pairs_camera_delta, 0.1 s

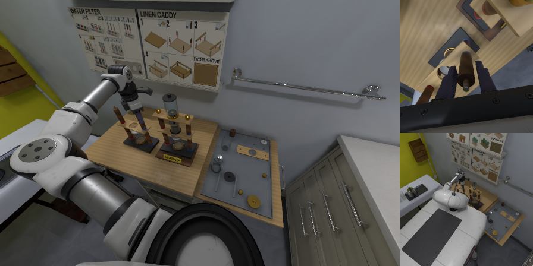R -303 -72 675, 0 68 73, 60 58 -55, 34. Base. Head 4 47. Camera 672, 0 -68 -73

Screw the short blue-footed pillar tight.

position x=+0 y=+0 z=+0 rotation rx=+0.0 ry=-19.9 rz=-21.4 | base forward=+0 left=+0 turn_left=+0.0 | head pan=-0.1 tilt=-0.1
